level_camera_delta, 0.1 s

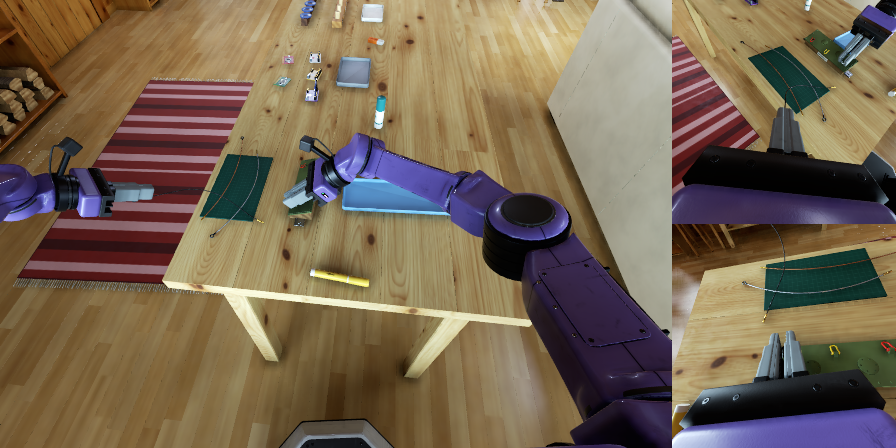R -104 590 504, -77 64 1, 2 1 100, 9. L -402 531 474, 64 57 52, 63 0 -78, 0. Camera 635, 0 81 59, 100 0 0

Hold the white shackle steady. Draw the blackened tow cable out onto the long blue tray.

R500500501500500500497 L500500500500500500500
